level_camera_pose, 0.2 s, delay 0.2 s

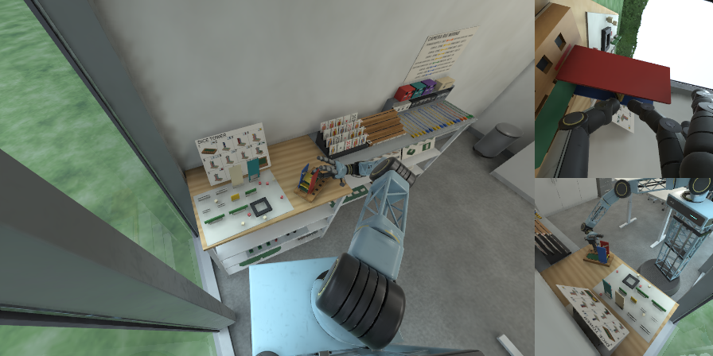R 283 949 757, -99 3 -10, -1 -98 -17, 12, tips 0 -19 176, 30 113 166, 0 16 179, -30 113 166. Camera 1086, 0 80 60, 100 0 0
R571737439401503490499402483012t500500500i500500500m500500500r500500500

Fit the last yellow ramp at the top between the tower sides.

R575735445401503490499402483012t500500499i500511491r500511491
